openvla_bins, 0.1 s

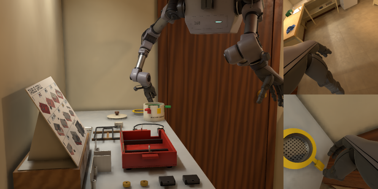R 68 62 2198, 36 92 16, -5 -15 99, 39, tips 15 20 124, 23 74 126, 5 74 125, -11 40 66, -27 38 59. L 483 29 1169, -10 99 -7, -95 -12 -29, 96, tips 15 12 123, 26 -105 124, 5 -106 125, -16 -106 122, -40 -102 103. Base. Camera 1334, -1 -99 -15

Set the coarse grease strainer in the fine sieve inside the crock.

129 135 129 128 128 128 88 128 131 128 128 127 128 128 127 128 128 128 127 128 128 128 128 128 128 128 128 128 255 128 128 128 128 128 128 128 128 128 128 128 128 128 128 128 128 128 128
